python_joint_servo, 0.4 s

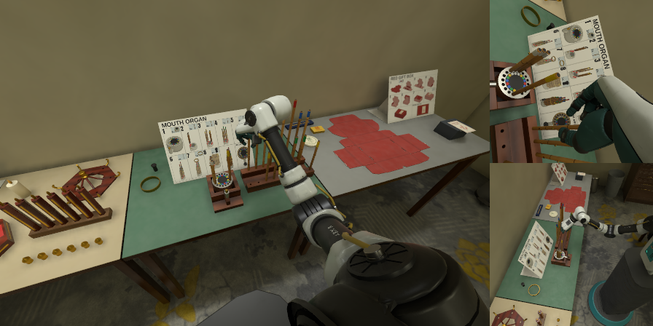R joints 32 28 96 35 -87 -33, 566 -378 277, 14 -23 -96, 85 53 0, 9, tips 15 29 125, 15 64 125, 6 44 74, -10 40 66, -21 40 59. Torso joints 456. Base. Head -32 44. Camera 62 -48 762, 61 -38 -70, -53 -85 0
arm.servo_j([0.557, 0.482, 1.669, 0.609, -1.526, -0.568])
arm.gripper.move(0.009)
arm.move_thumb(0.015, 0.029, 0.125)
arm.move_index(0.015, 0.064, 0.125)
arm.move_middle(0.006, 0.044, 0.074)
arm.move_ring(-0.010, 0.040, 0.066)
arm.move_little(-0.021, 0.040, 0.059)
torso.move(0.456)
base.move(0.000, 0.000, 0.000)
head.move(-0.558, 0.770)

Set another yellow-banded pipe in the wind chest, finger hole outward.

arm.servo_j([0.610, 0.735, 1.384, 1.059, -1.518, -0.643])
arm.gripper.move(0.010)
arm.move_thumb(0.016, 0.029, 0.125)
arm.move_middle(0.007, 0.043, 0.074)
arm.move_little(-0.021, 0.039, 0.059)
